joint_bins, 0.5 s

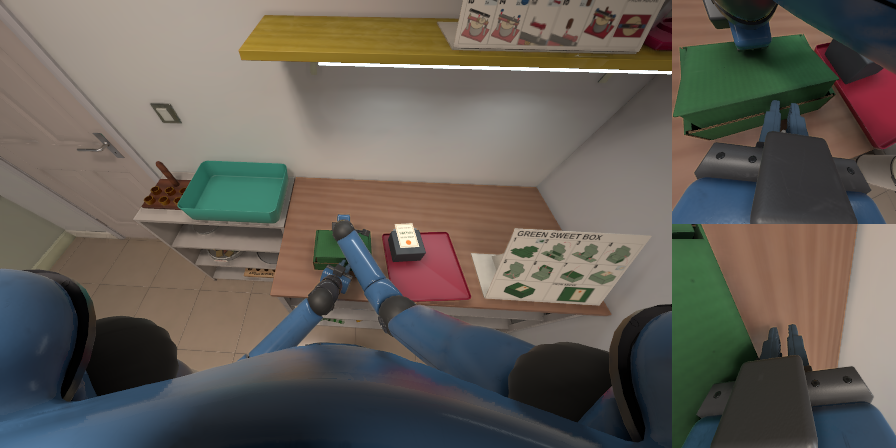R joints -27 20 63 -23 -47 -54, 645 2 918, 66 2 -75, 75 2 66, 14. L joints -40 -17 105 -24 -36 28, 433 -14 950, 75 -32 -57, -41 -91 -2, 14. Torso joints 821. Base. Camera 98 4 1735, 55 3 -83, 5 -100 0

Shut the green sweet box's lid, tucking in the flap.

128 127 130 129 127 126 39 137 121 147 145 120 106 39 128 128 128 128
